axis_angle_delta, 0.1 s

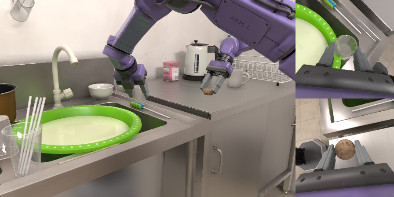R 585 -119 485, 2 64 -77, 100 -4 0, 48. L 649 198 505, 29 -58 -76, -84 -53 9, 46. Camera -57 762 725, 73 -63 -26, -65 -76 0

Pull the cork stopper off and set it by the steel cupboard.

right position: 0.1 -1.5 -3.5; rotation: -0.80 -0.35 -0.48 0.2; gripper: 3.2
left position: 2.1 4.5 -1.2; rotation: 0.35 0.23 0.91 12.4; gripper: 3.2
